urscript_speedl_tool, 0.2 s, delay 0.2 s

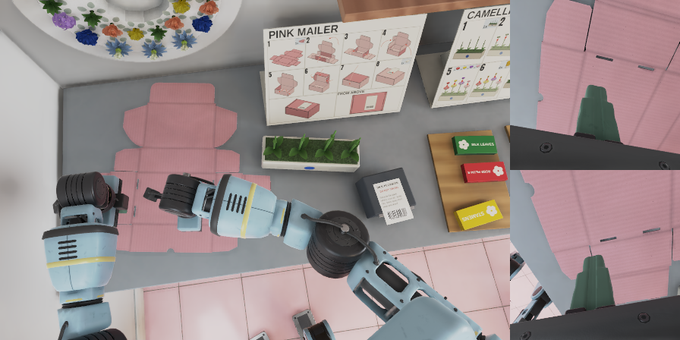R -140 881 137, 1 100 0, 0 0 100, 0. L -333 883 147, 1 100 -1, 1 1 100, 0. Base. Camera 1015, 0 96 27, 100 0 0

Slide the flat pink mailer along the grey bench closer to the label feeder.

speedl(in_tool([0.000, 0.010, 0.054, -0.01, 0.02, 0.02]), a=5) # right
rq_move(254) # right
speedl(in_tool([0.002, 0.005, 0.057, 0.01, 0.01, 0.01]), a=5) # left
rq_move(254) # left
set_base([0.000, 0.000, 0.00])
